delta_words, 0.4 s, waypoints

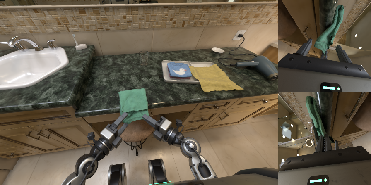R 30 426 221, -74 15 66, 11 99 -10, 3. L -68 435 209, 52 14 84, 8 -99 12, 80. Base. Head -6 48. Camera 432, 0 74 67, 100 0 0

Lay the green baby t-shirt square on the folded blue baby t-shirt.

R tipaway 0 open 2 L left 6 down 2 away 45 B500500500
